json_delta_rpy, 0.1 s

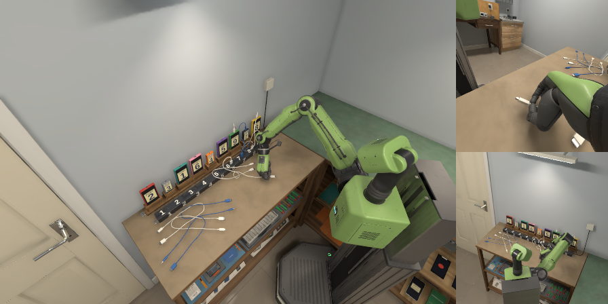R 394 -287 11, -33 9 -94, 25 97 1, 0, tips 17 39 106, 19 51 108, 7 44 63, -10 42 56. Base. Camera 446 538 1041, 14 -68 -72, -98 -18 -3

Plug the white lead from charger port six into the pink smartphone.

{"arm": {"position": {"x": -0.3, "y": 0.1, "z": -1.0}, "grip": 0.01}}
